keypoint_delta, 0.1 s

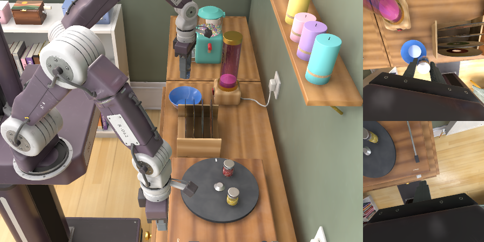R -44 860 531, 5 100 0, -1 0 -100, 0. L 20 875 1208, 0 100 -2, -33 -2 -94, 38. Camera 1089, 0 68 73, 100 -1 0

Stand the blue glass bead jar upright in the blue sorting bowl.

R500500500 L500541536503501511497499494
